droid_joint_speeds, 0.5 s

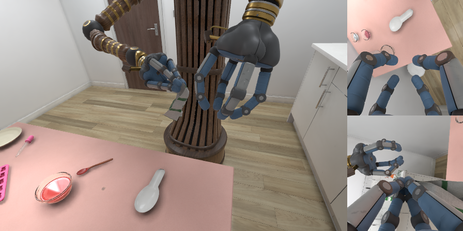R joints 34 62 -106 103 -30 -10 -61, 690 209 1091, 42 90 -14, -49 9 -86, 0, tips 0 -10 182, 11 -2 184, 0 10 184, -11 1 184. L joints -29 88 97 97 -62 -87 -50, 790 369 1102, 37 -21 -91, -88 -38 -28, 48, tips 0 34 179, 34 0 179, 0 -33 179, -34 0 178. Torso joints 452. Camera 1124 434 1309, -72 -41 -56, -46 89 -7

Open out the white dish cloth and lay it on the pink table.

[-0.02, 0.08, -0.02, 0.01, 0.09, -0.06, 0.05, 1.00, 0.000, 0.000, 0.000, 0.000, 0.000, 0.000, 0.000, 0.000, 0.000, 0.000, 0.000, 0.000, 0.00, 0.00, -0.02, 0.06, 0.04, -0.03, -0.12, 0.75, 0.000, 0.000, 0.000, 0.000, 0.000, 0.000, 0.000, 0.000, 0.000, 0.000, 0.000, 0.000, 0.000]
